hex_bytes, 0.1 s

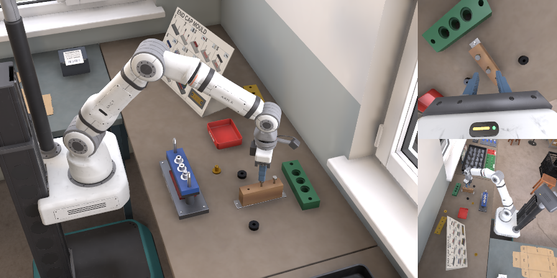R 167 1152 1192, 0 100 1, -21 1 -98, 38. Base. Camera 2015, 0 65 76, 100 0 0

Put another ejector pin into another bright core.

804803834800800800A68800800800
